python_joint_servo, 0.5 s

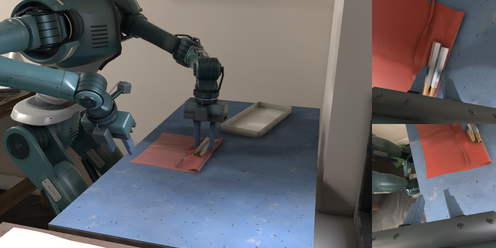R joints 99 97 -117 121 -66 62 -74, 308 -314 72, 3 57 -82, 100 -6 0, 42. L joints 70 -11 -78 59 66 -92 -25, 467 -120 30, -1 -2 -100, 100 -4 -1, 30. Torso joints 318. Base. Camera 760 -1237 475, -28 91 -32, 95 30 1
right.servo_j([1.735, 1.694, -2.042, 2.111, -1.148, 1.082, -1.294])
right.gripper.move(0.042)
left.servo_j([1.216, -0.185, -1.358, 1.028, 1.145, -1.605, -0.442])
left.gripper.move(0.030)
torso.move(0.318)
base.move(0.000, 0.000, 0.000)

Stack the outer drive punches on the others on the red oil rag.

left.servo_j([1.216, -0.183, -1.356, 1.032, 1.145, -1.604, -0.441])
left.gripper.move(0.045)
